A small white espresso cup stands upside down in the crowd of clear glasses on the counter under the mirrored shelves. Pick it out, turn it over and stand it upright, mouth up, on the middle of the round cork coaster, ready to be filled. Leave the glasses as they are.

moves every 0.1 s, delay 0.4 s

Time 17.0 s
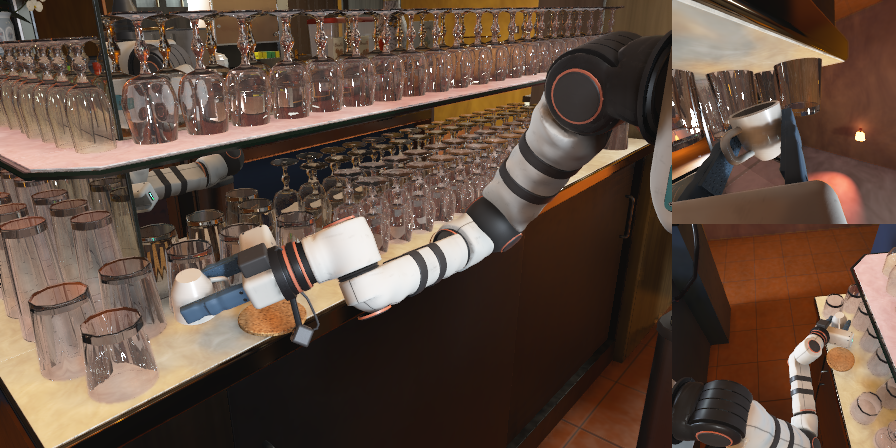C520 R451579393406531486520516403054e559570437

R513505520540500490500
R513504521540499490500
R514504521540499490500
R514502520540499489500
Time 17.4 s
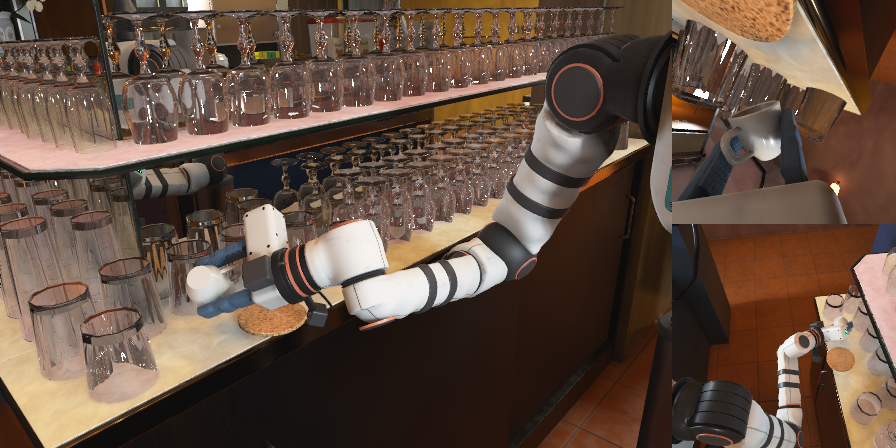C520 R455581400409539514515563424054e560576425

R514501519540499488500
R514500519540499488500
R515499517539500488500
R515498515539500488500
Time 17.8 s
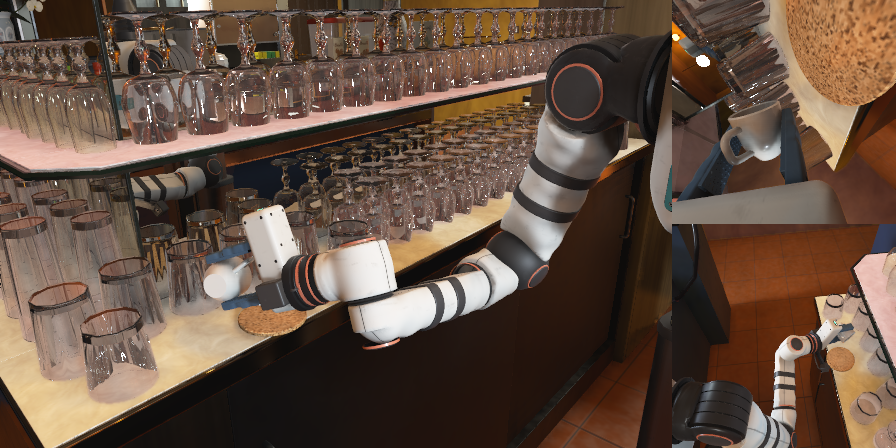C520 R461584410415535540529594481054e563578422

R515497514539500488500
R514496512540501489500
R513497509540501491500
R512498507539500492500
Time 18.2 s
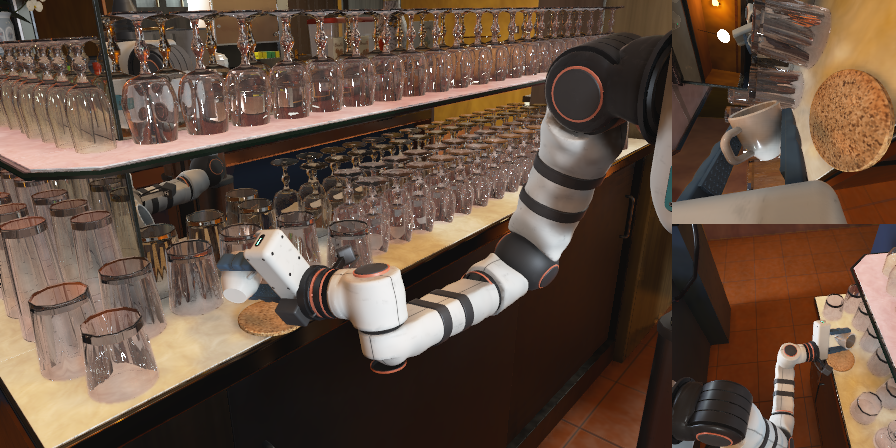C520 R467584419420519557545581537054e567578422

R510498505534499493500
R507498503528499495500
R505498501521500498500
R503499500515500499500
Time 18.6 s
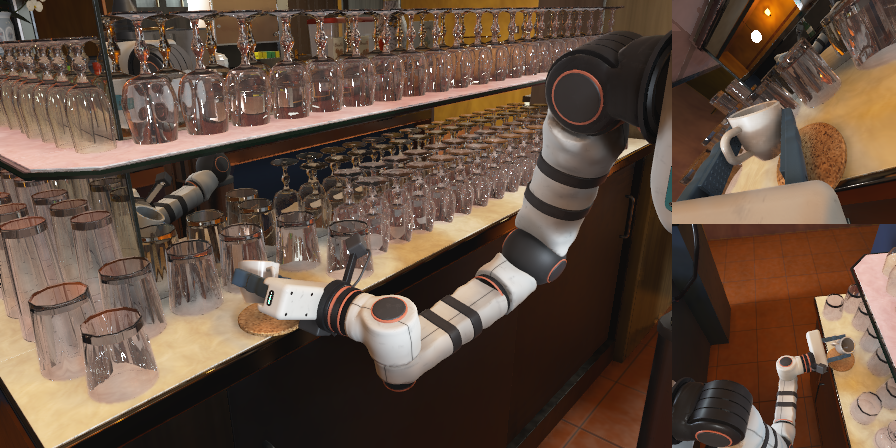C520 R472583423421497562554545571054e570578425

R501499500508499499500
hold
hold
hold
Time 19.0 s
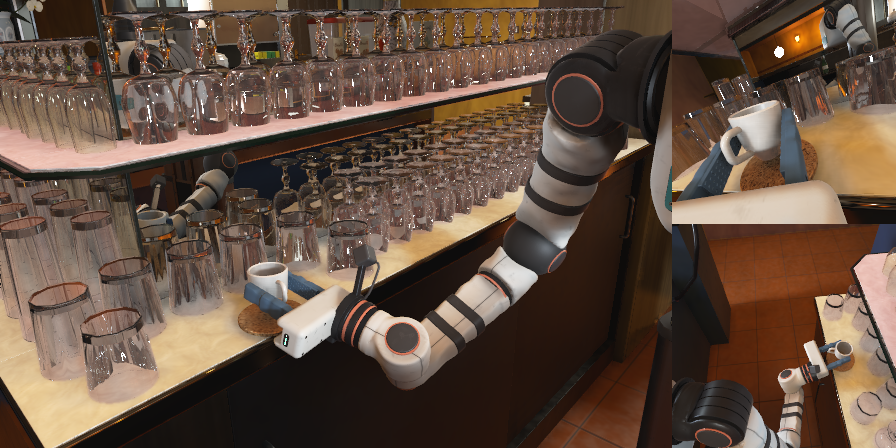C520 R476582425420474554556503583054e572576429

R501504499498500500500
R501507500
R500507500499500501500
R500506499
R500504499
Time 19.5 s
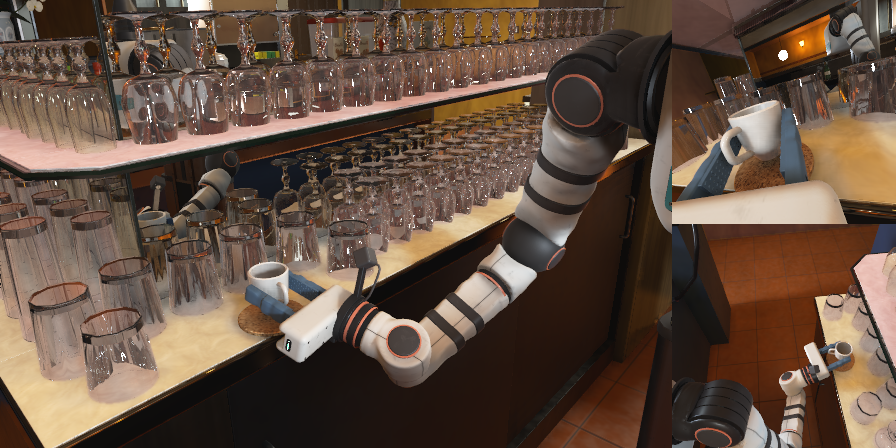C520 R476582425419472552555499584054e572576431

R501502499
R501501499
hold
hold
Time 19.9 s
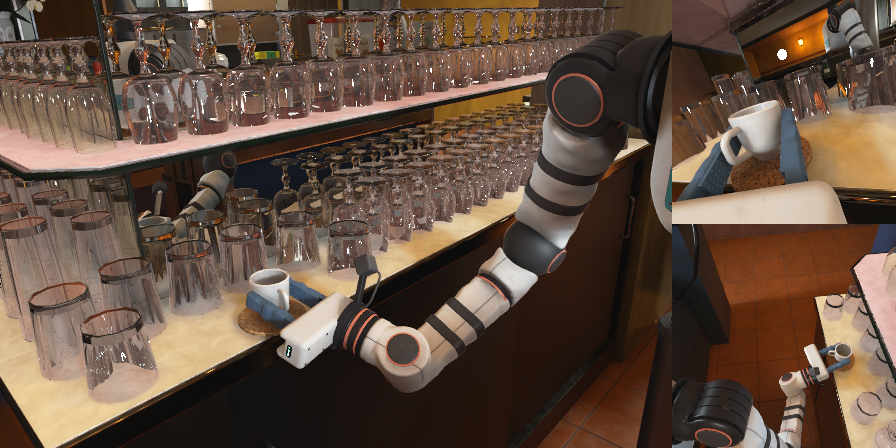C520 R476585425420473553555501584054e572576429

R500500500500501499517
hold
R500500499500500500500
hold
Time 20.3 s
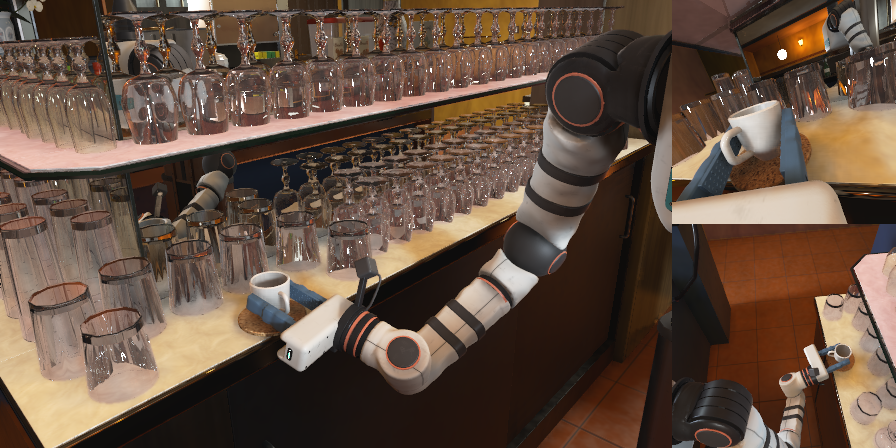C520 R476586425420473553555501584054e572576429

R501499500
R502498502
R504495501500500499500
R508492498
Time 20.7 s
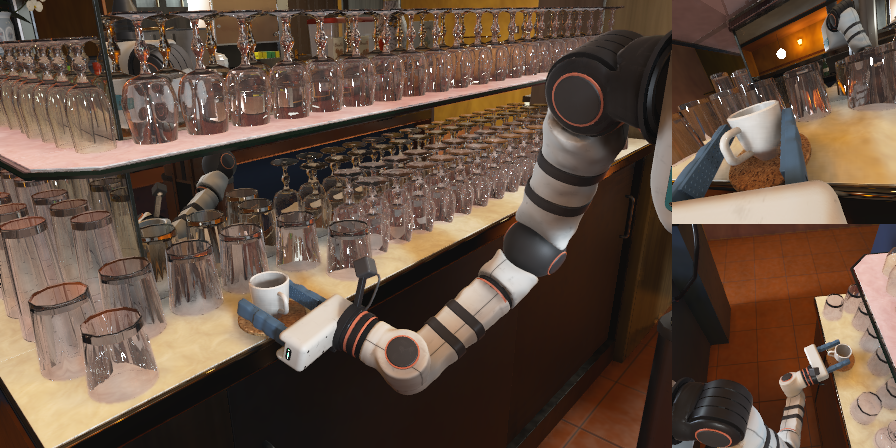C520 R476586425420473553555501583071e572576429

R513488493
R517482488
R521479485
R523478484
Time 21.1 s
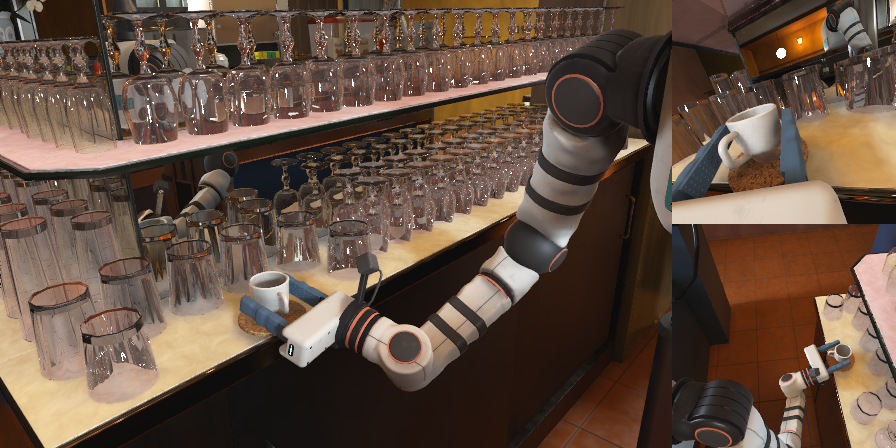C520 R477585426420474553555501583071e573576430

R522479485
R518482486
R513487489
R508492493
